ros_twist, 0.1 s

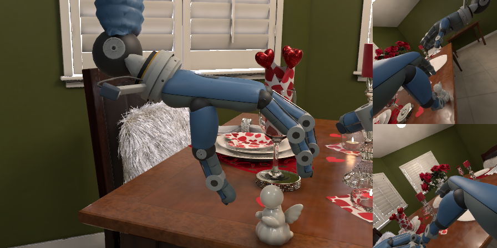R 750 -174 255, 15 94 -30, 96 -6 28, 154, tips 26 -17 196, 37 167 199, 7 168 200, -22 168 194. L 615 -30 114, 36 -19 -91, -81 42 -41, 105, tips 27 -12 198, 37 -140 200, 7 -145 199, -22 -148 194. Camera 276 -578 343, 34 91 -22, 94 -35 0

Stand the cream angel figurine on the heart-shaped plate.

right_twist: {linear: {x: -0.003, y: -0.003, z: 0.002}, angular: {x: 0.00, y: 0.00, z: 0.00}}
right_gripper: {position: 0.154}
right_thumb: {thumb_x: 0.000, thumb_y: 0.000, thumb_z: 0.000}
right_index: {index_x: 0.000, index_y: 0.000, index_z: 0.000}
right_middle: {middle_x: 0.000, middle_y: 0.000, middle_z: 0.000}
right_ring: {ring_x: 0.000, ring_y: 0.000, ring_z: 0.000}
left_twist: {linear: {x: 0.027, y: -0.015, z: -0.064}, angular: {x: 0.00, y: 0.00, z: 0.00}}
left_gripper: {position: 0.086}
left_thumb: {thumb_x: 0.000, thumb_y: -0.024, thumb_z: 0.000}
left_index: {index_x: 0.000, index_y: 0.045, index_z: 0.000}
left_middle: {middle_x: 0.000, middle_y: 0.042, middle_z: 0.000}
left_ring: {ring_x: 0.000, ring_y: 0.043, ring_z: 0.000}
